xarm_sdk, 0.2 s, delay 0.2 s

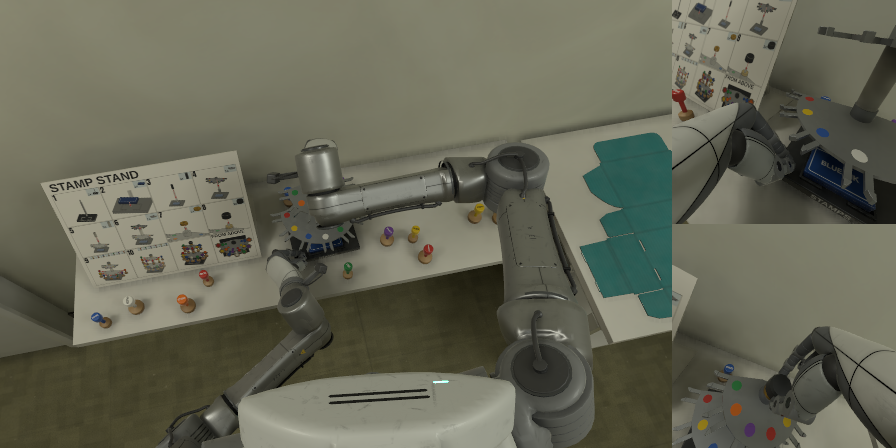R 639 -69 237, 0 0 -100, 96 -28 0, 17, tips 15 28 134, 19 73 135, 7 49 68, -11 46 60. L 552 3 32, 46 -46 -76, -71 -71 0, 0, tips 18 -46 133, 18 -56 136, 7 -48 68, -11 -46 60. Base. Camera 81 28 1144, 43 -11 -90, -25 -97 0
right.set_servo_cartesian([638.6, -69.2, 236.8, 180.0, -0.2, 74.0])
right.set_gripper_position(138)
right.move_thumb(14.8, 27.8, 134.2)
right.move_index(19.1, 73.0, 135.1)
right.move_middle(6.8, 48.6, 67.8)
right.move_ring(-10.7, 46.2, 60.4)
left.set_servo_cartesian([552.1, 3.2, 31.6, 179.8, -40.8, -45.0])
left.set_gripper_position(0)
left.move_thumb(17.9, -46.2, 133.4)
left.move_index(18.5, -55.9, 135.8)
left.move_middle(7.0, -48.4, 68.0)
left.move_ring(-10.7, -46.4, 60.0)
base.move(0.0, 0.0, 0.0)

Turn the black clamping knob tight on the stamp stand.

right.set_servo_cartesian([639.4, -68.6, 236.5, 180.1, -0.2, 73.3])
right.set_gripper_position(169)
right.move_thumb(14.5, 24.7, 134.3)
right.move_index(18.0, 76.3, 135.4)
right.move_middle(6.8, 47.9, 68.4)
right.move_ring(-10.7, 45.6, 60.9)
left.set_servo_cartesian([553.1, 5.0, 23.3, 180.0, -40.2, -45.0])
left.move_thumb(19.7, -65.1, 125.3)
left.move_index(22.1, -33.7, 126.1)
left.move_middle(7.0, -48.5, 68.4)
left.move_ring(-10.7, -45.6, 60.6)
